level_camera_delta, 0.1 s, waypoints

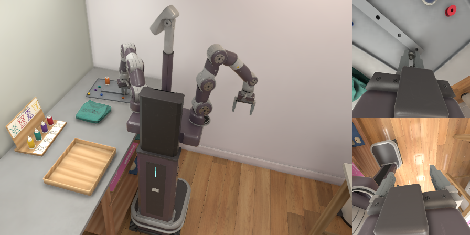R 474 1036 1382, 0 100 0, 97 0 -24, 94. L -318 1271 1855, -8 98 20, 94 0 35, 16. Base. Camera 1316, 4 63 78, 100 -7 0

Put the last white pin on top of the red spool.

R500500499500500500500 L494466494500500499494 B500500500
